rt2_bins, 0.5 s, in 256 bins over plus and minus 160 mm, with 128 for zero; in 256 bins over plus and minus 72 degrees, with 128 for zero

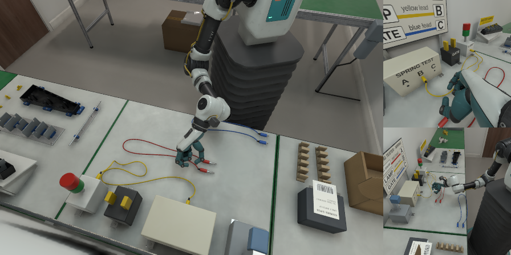R 430 -394 886, 63 6 -77, 7 -100 -2, 10, tips 18 30 106, 18 65 107, 6 44 74, -10 40 66, -22 39 59. Base. Camera 723 -461 1587, -54 12 -83, 22 98 0

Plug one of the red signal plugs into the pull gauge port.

0 94 140 114 126 132 190 229 128 128 128 128 128 128 128 128 128 128 128 128 128 128 128 128 128 128
